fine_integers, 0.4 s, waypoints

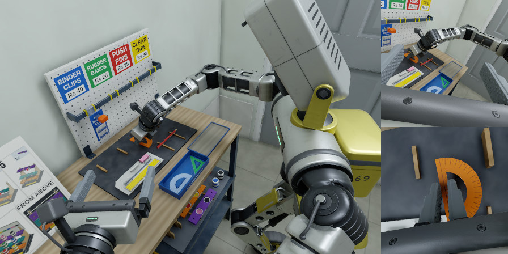R 589 -194 64, 48 -21 -85, -40 -92 0, 11. L 448 222 363, 5 -100 -7, -99 -6 11, 110. Base. Camera 265 491 712, 12 -76 -63, -99 -11 -5
58910,-19402,6407,28613,-5966,7999,1101,44787,22162,36311,13503,-11478,11376,11000,0,0,0

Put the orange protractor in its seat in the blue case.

52666,-14148,8076,30332,467,8468,848,44792,22158,36301,13506,-11478,11377,11000,-5,2,0
